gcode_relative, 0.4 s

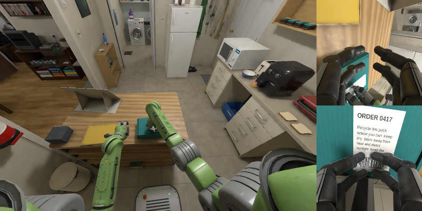R 527 -14 940, 2 2 -100, 15 -99 -1, 10, tips 18 -14 143, 18 11 143, -18 11 143, -18 -12 143. L 513 188 1029, 79 1 -61, 61 1 79, 15, tips 18 16 146, 18 -15 146, -18 -15 146, -18 16 146. Base. Head -6 48. Camera 108 -5 1678, 66 -7 -74, -10 -99 0

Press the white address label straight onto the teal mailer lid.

T1 G91 G1 X-0.5 Y-1.2 Z5.2 A0.0 B0.0 C0.0 S43.7
T1 M100 (thumb) 0.0 -7.3 2.4
T1 M100 (index) 0.0 5.1 2.0
T1 M100 (middle) 0.0 5.9 1.9
T1 M100 (ring) 0.0 -4.5 1.4
T2 G91 G1 X-0.2 Y-1.2 Z0.3 A0.0 B0.0 C0.0 S15.2
M100 (base) 0.1 0.0 -0.1
